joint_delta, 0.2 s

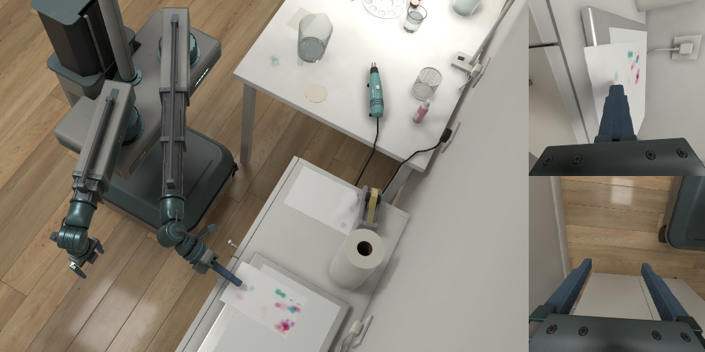R joints 70 12 13 0 -90 -70, 197 -570 717, 0 0 -100, 0 100 0, 80. L joints -58 147 153 -59 -62 -16, 631 -425 846, 89 0 -46, 46 0 89, 0. Torso joints 467. Camera 811 -786 2423, -16 40 -90, 87 49 6

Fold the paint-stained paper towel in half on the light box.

L484494494476491517515
